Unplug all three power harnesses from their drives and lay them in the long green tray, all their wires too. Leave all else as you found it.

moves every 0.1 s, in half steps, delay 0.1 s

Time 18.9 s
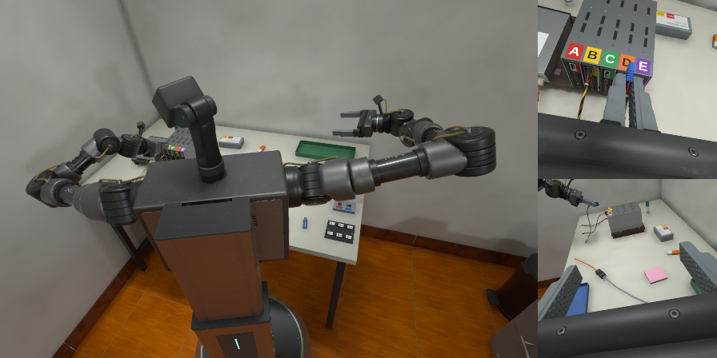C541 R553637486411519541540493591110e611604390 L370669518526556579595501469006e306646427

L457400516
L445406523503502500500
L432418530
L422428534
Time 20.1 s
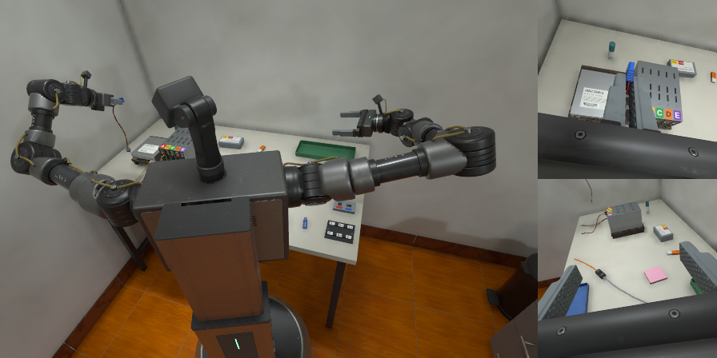C541 R553637486411519541540493591110e611604390 L329626536530553579593500465006e307622431

L477482511500500500500e508478506
hold
L499500501
hold
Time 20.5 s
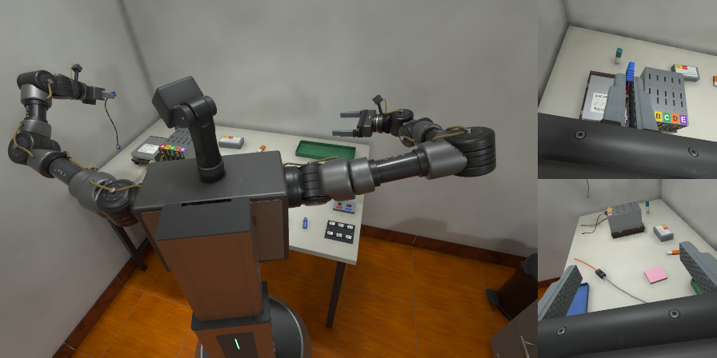C541 R553637486411519541540494591110e611604390 L323622538530553579594500465006e309616432

hold
B500500499
B500500496
B500500488
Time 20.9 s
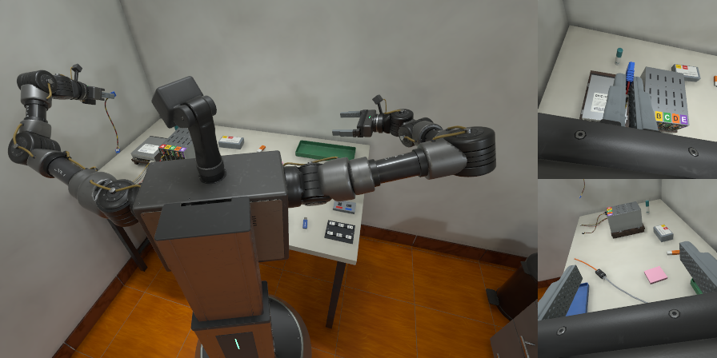C541 R553637486411519541540494591110e611604390 L323622538530553579593500465006e309616433

B500500479
L504500501 B500500470
B500500462
R504500498 B500500454
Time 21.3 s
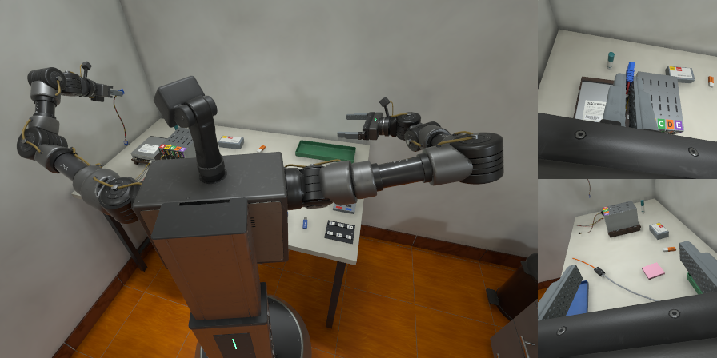C541 R558637481413520545545494589110e611604382 L332622545534553577591500460006e312617441

L503498500 B500500446
B500500439
L503498500 B500500433
R501500498 B500500428
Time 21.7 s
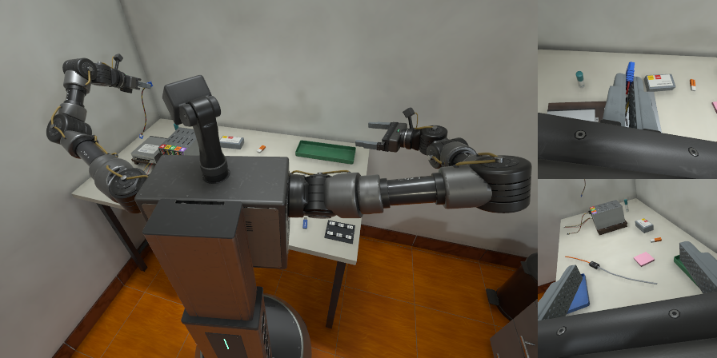C541 R576637461423519560560493580110e610604350 L365622565547553570583500444006e329616469

L502500501 B500500424
B500500420
B500500417
B500500416
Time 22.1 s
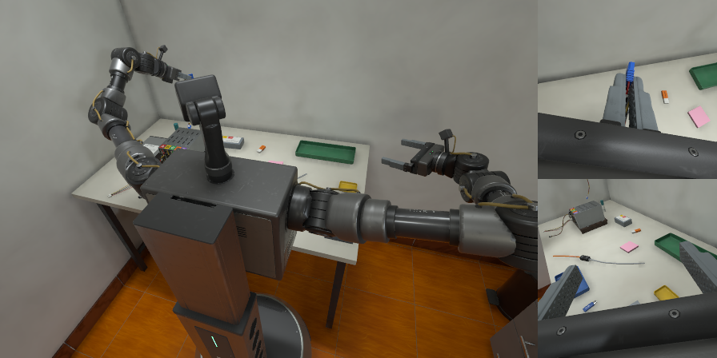C541 R592637431438519576577494564110e600604316 L410622581562553558568500427006e354616496

B500500414
L500498498 B500500415
B500500417
B500500419
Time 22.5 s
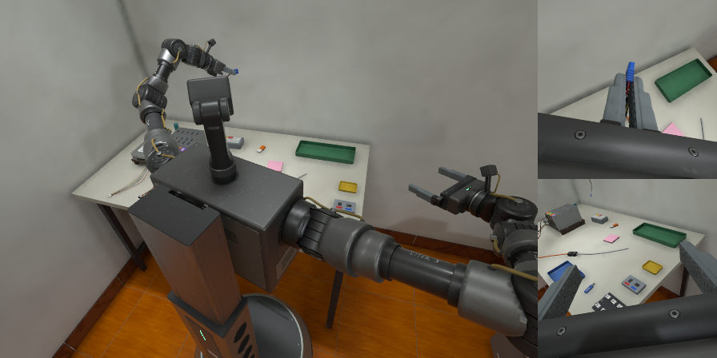C541 R602637396459519589590494543110e581604282 L463622586574553541548500412006e387616517

B500500422
B500500426
L498500500 B500500432
B500500438
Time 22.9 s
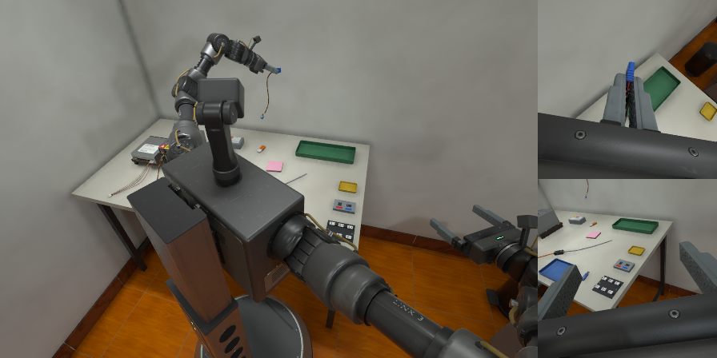C541 R604637363480519596597494522110e558604257 L510622579581553523527500404006e420616529

B500500445
B500500451
L498500500 B500500460
R499500502 L496500501 B500500468
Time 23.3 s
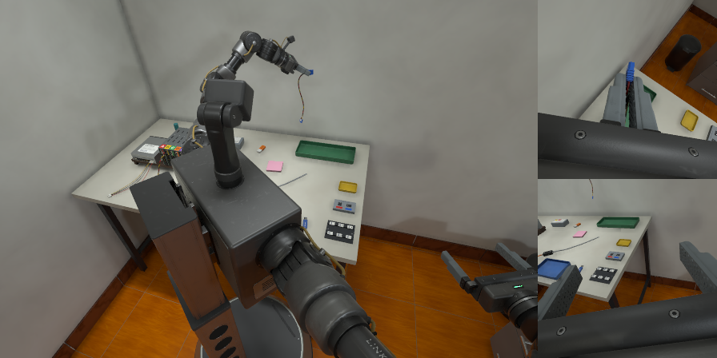C541 R600637340495519598600494506110e540604244 L541622568584553510512500401006e443616533

B500500477
L497500503 B500500486
R501500504 L497500503
hold
